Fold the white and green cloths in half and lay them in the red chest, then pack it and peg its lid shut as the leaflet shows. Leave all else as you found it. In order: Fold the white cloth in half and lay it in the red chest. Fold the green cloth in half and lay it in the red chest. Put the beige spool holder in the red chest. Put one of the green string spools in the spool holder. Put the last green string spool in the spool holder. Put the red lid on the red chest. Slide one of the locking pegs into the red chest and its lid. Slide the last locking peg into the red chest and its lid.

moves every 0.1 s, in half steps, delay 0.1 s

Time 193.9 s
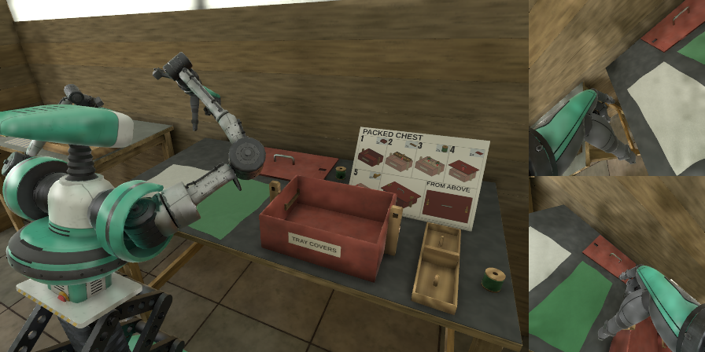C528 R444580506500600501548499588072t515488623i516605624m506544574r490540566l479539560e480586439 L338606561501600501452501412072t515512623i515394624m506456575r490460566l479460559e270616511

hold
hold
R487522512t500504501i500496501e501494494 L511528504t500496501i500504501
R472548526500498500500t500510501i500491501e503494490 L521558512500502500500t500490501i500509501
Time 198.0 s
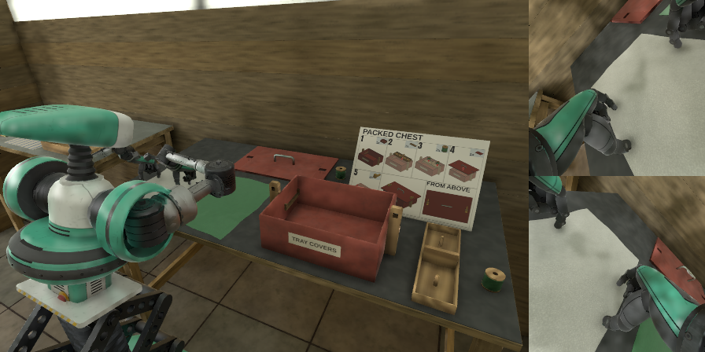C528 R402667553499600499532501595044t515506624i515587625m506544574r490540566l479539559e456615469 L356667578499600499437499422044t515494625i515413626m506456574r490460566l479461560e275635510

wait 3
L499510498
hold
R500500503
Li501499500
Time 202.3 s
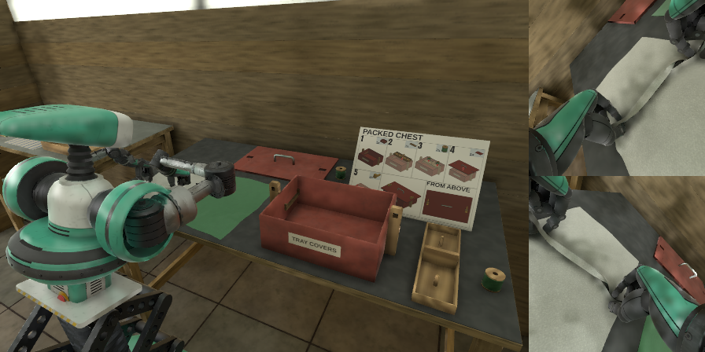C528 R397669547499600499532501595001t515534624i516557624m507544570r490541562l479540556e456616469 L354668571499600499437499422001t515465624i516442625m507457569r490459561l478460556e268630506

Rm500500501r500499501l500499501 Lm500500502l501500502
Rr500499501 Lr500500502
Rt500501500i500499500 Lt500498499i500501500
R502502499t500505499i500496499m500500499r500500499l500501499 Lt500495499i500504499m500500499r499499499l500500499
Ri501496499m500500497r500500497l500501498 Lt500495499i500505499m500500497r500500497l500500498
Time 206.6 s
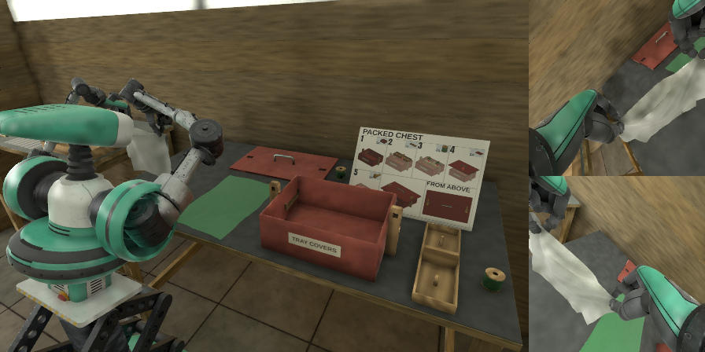C528 R393596539503600508532491594000t515538623i517554624m507545565r490542558l478541553e450582466 L350596563506600507437509423000t515461623i516445624m507455566r490458558l478459553e281617520

R540416450508500497500e530444446 L539416451506500495500e518434511
R568444447504500499500e554472442 L568444445505500496500e532446516
R586470444503500500500 L587468443503500498500e541456519
R596488444 L596486444e550462520
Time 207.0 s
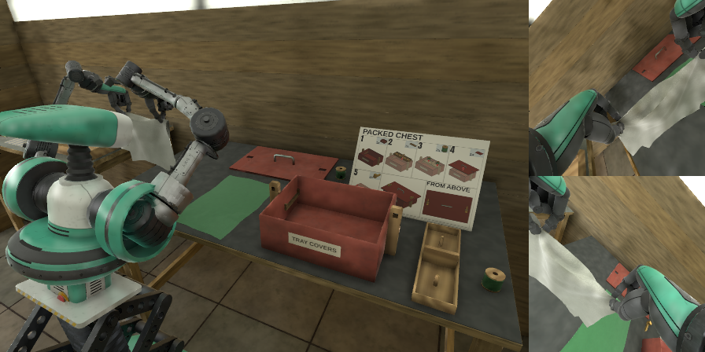C528 R403581528505599514532485594000t515539623i517554624m507545565r490542558l478541553e456571456 L359582552509599511438514423000t515461623i516445624m507455566r490458558l478459553e285604523

R597496446 L596494444e550462518
R597496446 L596496444500502497500e555458514
R596496444500502497500 L596496444e558456512
R596496444 L597496446e566458508
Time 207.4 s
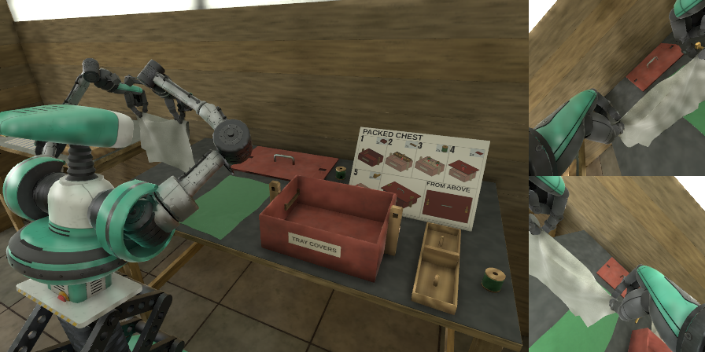C528 R424580516505599515532485594000t515539623i517554624m507545565r490542558l478541553e472575442 L380580541509599512437515423000t515461623i516445624m507455566r490458558l478459553e297595527

R597496446 L597496446502500499500e572460507
R597496446500500500500 L597496446e569454499
R595496447 L594496446e571452492
R594496446 L594496446500500497500
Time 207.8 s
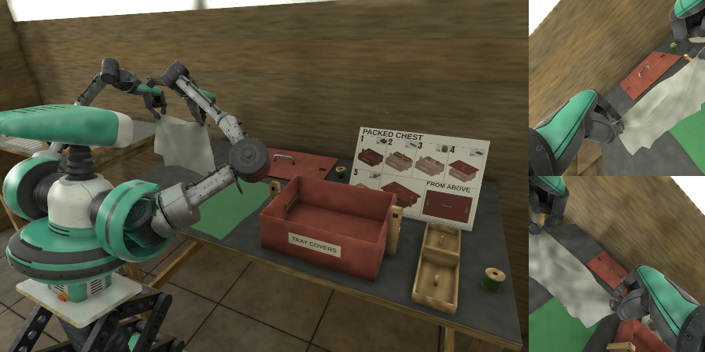C528 R444580505505599516532484593000t515539623i517554624m507545565r490542558l478541553e483582426 L400580529509599512437515423000t515461623i516445624m507455566r490458558l478459553e312585528

R594496446 L596498444
R597496446500502500500 L597496446502502499500
R595496447 L595496447502502499500
R589496449 L589496449
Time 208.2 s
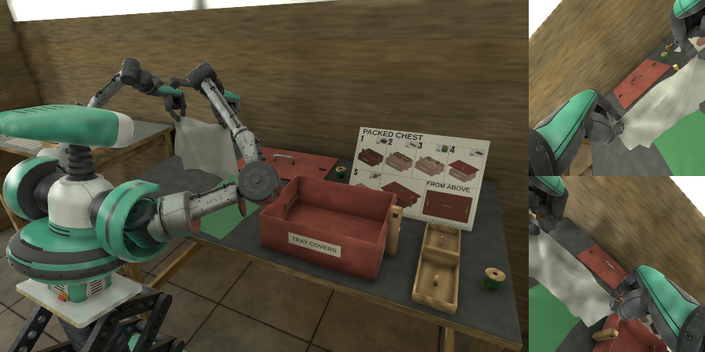C528 R465579493505599516533483593000t515539623i517554624m507545565r490542558l478541553e489590410 L421579518510599512437516424000t515461623i516445624m507455566r490458558l478459553e330578525

R578496455502500499500e502520439 L578498455e561468465
R559496466 L559498466502500496500e535464467
R539498476 L538496477e524474475
R519500489499500498500 L519498489e513490488
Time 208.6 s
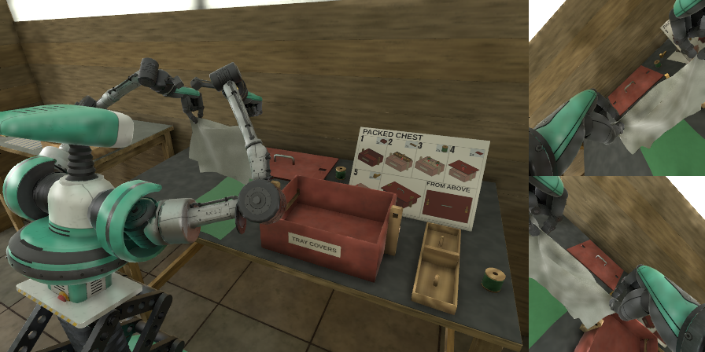C528 R480579484505598517533482593000t515539623i517554624m507545565r490542558l478541553e490595398 L436579509511599513437517424000t515461623i516445624m507455566r490458558l478459553e344571517

R509498496 L508500497
hold
R500498500
L499498498
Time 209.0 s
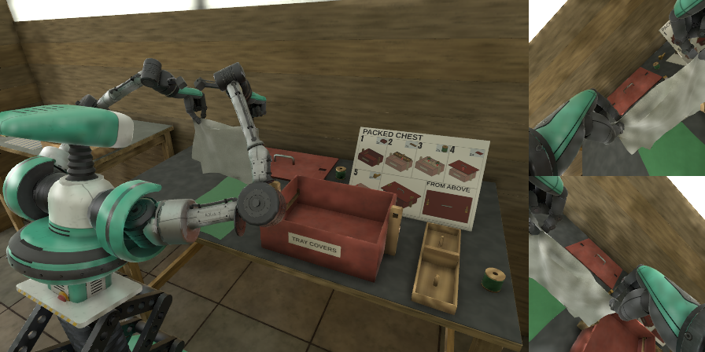C528 R482579483506598516533483593000t515539623i517554624m507545565r490542558l478541553e490596396 L438579508512598513437517424000t515461623i516445624m507455566r490458558l478459553e346570516

hold
hold
hold
hold
hold
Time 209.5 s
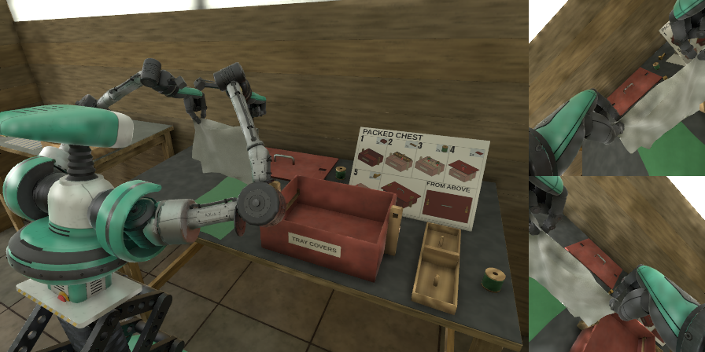C528 R482579483506598516533483593000t515539623i517554624m507545565r490542558l478541553e490596396 L438578508512598513437518424000t515461623i516445624m507455566r490458558l478459553e346570516

hold
B500498500
B499493500
B498486500
L504500495501500502500 B497478499
B497471499
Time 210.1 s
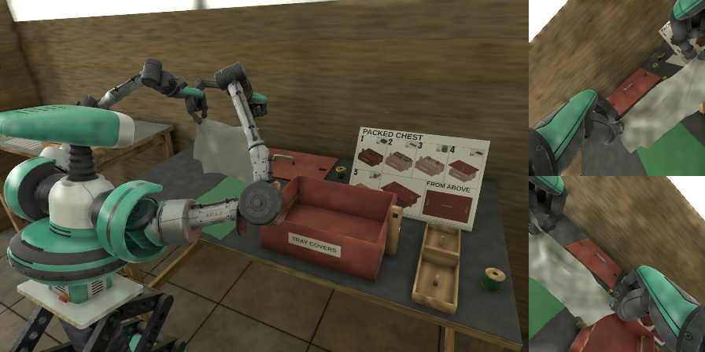C528 R483579482506599516533483593000t515539623i517554624m507545565r490542558l478541553e492596395 L440578507512598513437518424000t515461623i516445624m507455566r490458558l478459553e348570514

R505500496 B496465499
B495459499
B494454498
B494450498
